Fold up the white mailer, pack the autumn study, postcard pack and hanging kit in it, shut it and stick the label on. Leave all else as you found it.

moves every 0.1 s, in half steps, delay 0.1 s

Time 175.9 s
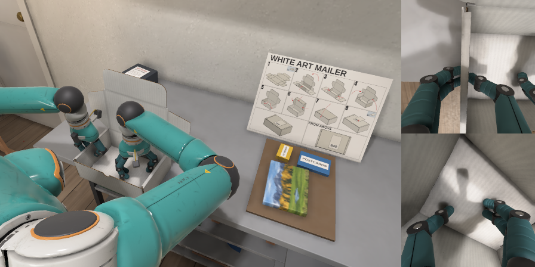C542 R460675394496600503403497474053t500465646i512535646m488534647e515615340 L424669407506599513591500459003t500506640i512485646m488485646e346618398

Lt500486492i500514495m500514495
Lt500495498i500505499m500505499
Lt500501500i500499500m500499500
Lt500502500i500498500m500498500
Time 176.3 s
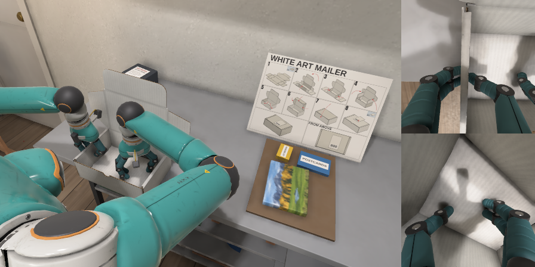C542 R460675394496600503403497474053t500464645i512534646m488534647e515616340 L424669407506599513591500459005t500507641i512485646m488485646e346618398

Rt500498502
hold
hold
hold
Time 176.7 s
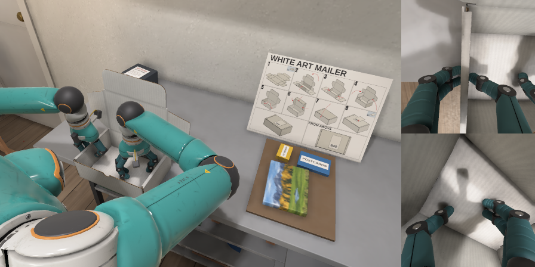C542 R460675394496600503403497474052t500465645i512534646m488534647e515616340 L424670407506599513591500459008t500509641i512483646m488483646e346618398

L500500500498500499500t500499500
Rt500498501 L495500496486500498500i500501500m500501500
L490494493474500494500
L489474495476500491500
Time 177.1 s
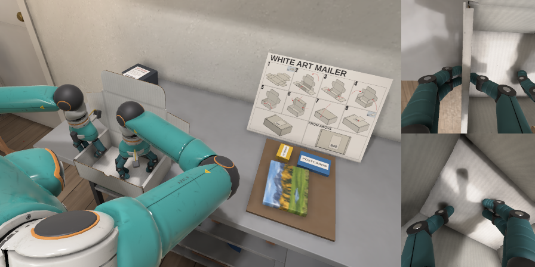C542 R460675394496600503403497474052t500465646i512534646m488534647e515616340 L424670406507600505591496459009t500509641i512483646m488483646e345618398

L492452498482500487500t500498499
L495436502486500487500t500496498e477484502
L493432506491500487500
L484456510t500495497
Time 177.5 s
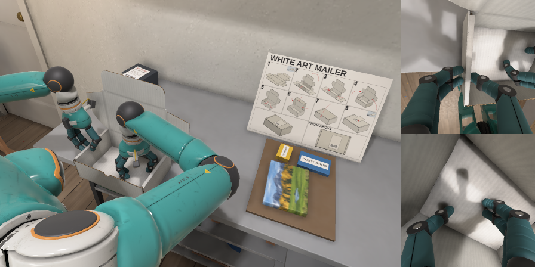C542 R460675394496600503403497474052t500465646i512534646m488534647e515616340 L422659405517598493590482461009t500510642i512484646m488484646e340616398

L477484511t500499499
L486506507t500506503i500499500m500499500
L494516504t500510504m500498500
L499522502t500510504i500498500
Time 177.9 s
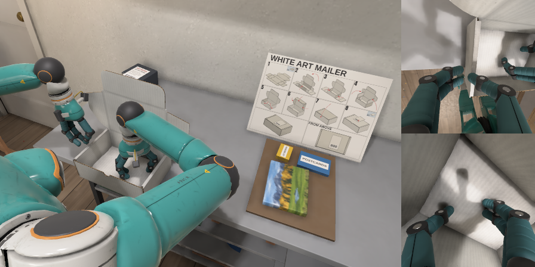C542 R460675394496600503403497474052t500465646i512534646m488534647e515616340 L418656406519598492590480461011t500511642i512483646m488484646e335614397

L501520503t500507503
L501520503500500500500t500507504
Lt500508504
Lt500509505
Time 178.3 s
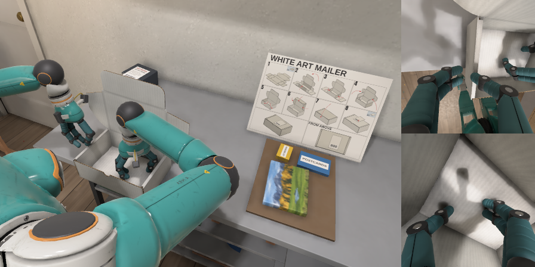C542 R460675394496600503404497474053t500464646i512534646m488534647e515615340 L418657406520598492589478460014t500513642i512482646m488482646e335614397

Lt500510505
R502514496t500494501i500505500m500504500 L502516501t500511506
R502498496t500492501m500505500 L502508501t500512506
R502474496 L504498500t500513506
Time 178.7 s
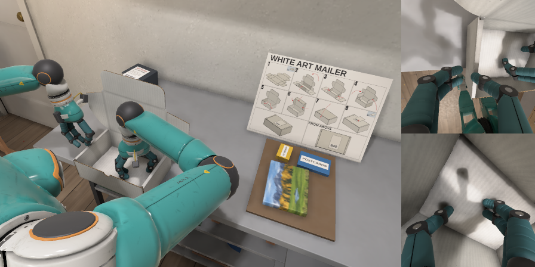C542 R460675394496600503404497474056t500463646i512536646m488535647e515616340 L418656407520598492589478460015t500514643i512482646m488482646e334614397

R502436496t500494500 L512492499504500506500t500513505
R500406491t500496499i500505500m500505500 L514490498508500511500t500509503
R505400480501494503500t500494499i500510500m500510500 L517492497513500515500t500501500
R514410469502486501500m500509500 L518502495515500516500t500494498m500500501
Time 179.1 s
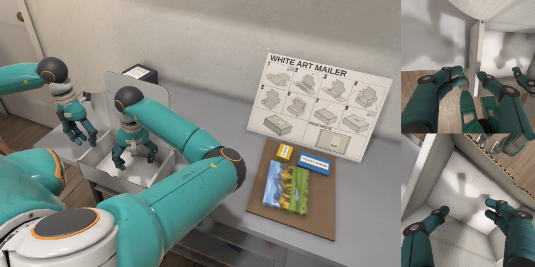C542 R461656391494600503404496472070t500454646i512542646m488542647e519608340 L421654407513599497590487459028t500527649i512482646m488482646e340612400

R528436458504476500500 L518508495515498516500t500493497
R538458452508468502500 L514514498513498515500e539488511
R543470450507466503500 L509526500508500511500i500500501e521486507
R543474450508466502500 L503538499e504500500
